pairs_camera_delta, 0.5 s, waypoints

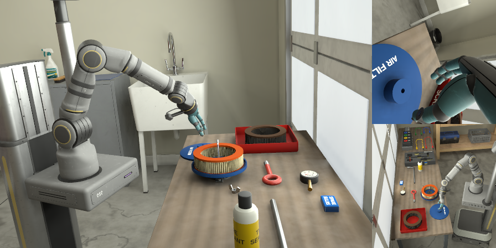R 61 26 1374, 48 86 20, 9 -28 96, 59, tips 13 4 104, 18 75 106, 3 75 105. Base. Camera 495, -8 -96 -27

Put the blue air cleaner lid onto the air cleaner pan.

position x=+4 y=+63 z=+19 rotation rx=+0.1 ry=+0.1 rz=-0.1 grip=+1 thumb thumb_x=+0 thumb_y=+0 thumb_z=+0 index index_x=+0 index_y=+0 index_z=+0 middle middle_x=+0 middle_y=+0 middle_z=+0 | base forward=+0 left=+0 turn_left=+0.0
